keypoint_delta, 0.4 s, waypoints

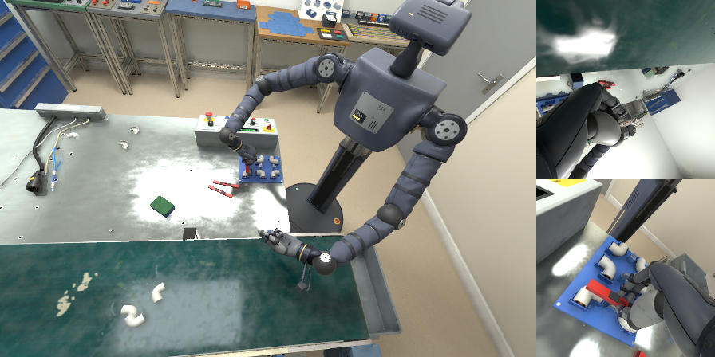R 11 936 731, -1 100 0, 100 1 8, 9, tips 14 33 124, 23 58 126, 4 58 124, -10 43 55, -22 41 51. L 77 745 270, -82 -35 46, 27 -93 -24, 0, tips 15 -36 125, 16 -58 126, 7 -44 74, -10 -40 66, -21 -40 59. Base. Camera 1011, 11 83 55, 99 -13 0

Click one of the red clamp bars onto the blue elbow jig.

R500514501509500500490500498t504537481i496475487m501481489r500500500l500500500 Lt500500500m500500500r500500500l500500500 B500500500
